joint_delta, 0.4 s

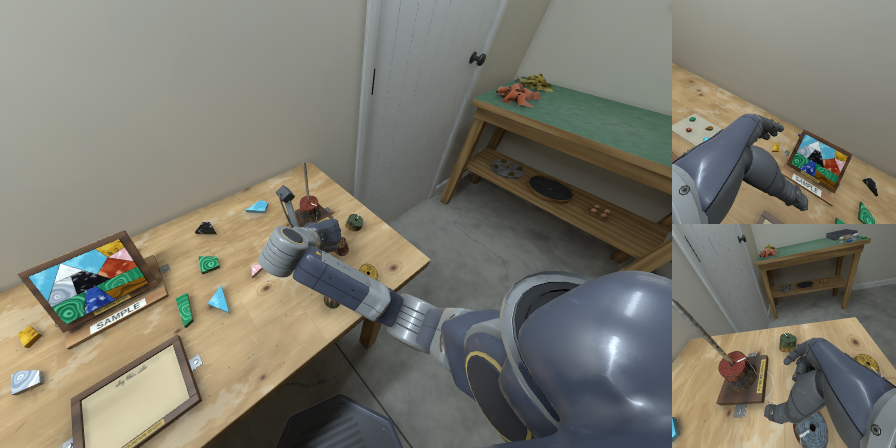R joints 8 31 -51 100 -29 -112 135, 526 -135 898, 69 7 -72, -1 -100 -10, 46, tips 16 5 125, 15 88 125, 6 44 74, -10 40 66, -22 39 60. L joints 98 45 -32 130 62 -97 65, 361 422 1085, 66 -38 -64, -50 -87 0, 96, tips 15 12 123, 21 -106 124, 4 -106 125, -13 -107 122, -28 -104 102. Torso joints 536. Base. Head -21 48. Camera 106 -27 1395, 62 -24 -74, -36 -93 0

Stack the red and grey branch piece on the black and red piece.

R177452834454294471488501t500500500i500500500m500500500r500500500l500500500 L500501500500501500501500 B500500500
